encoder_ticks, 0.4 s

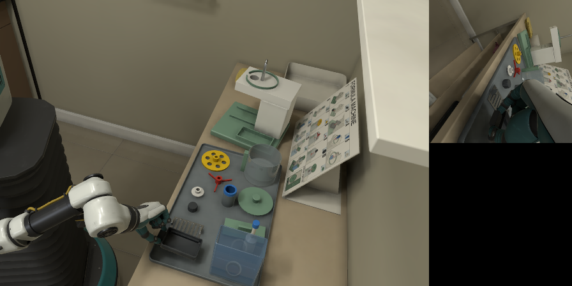R joints 1 14 123 35 -76 -66, 457 -220 817, 47 -18 -86, 39 92 2, 11, tips 16 29 124, 15 67 125, 7 43 64, -10 41 58, -21 41 52. Torso joints 318. Base. Camera 446 -747 1633, 17 72 -67, 99 -13 11
2057,2205,3449,2441,1183,1296,11,16,29,124,15,67,125,7,43,64,-10,41,58,-21,41,52,318,0,0,2048

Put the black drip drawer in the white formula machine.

2162,2119,3476,2417,1069,1281,0,17,41,120,17,54,122,7,44,63,-10,42,57,-21,41,51,318,0,0,2048
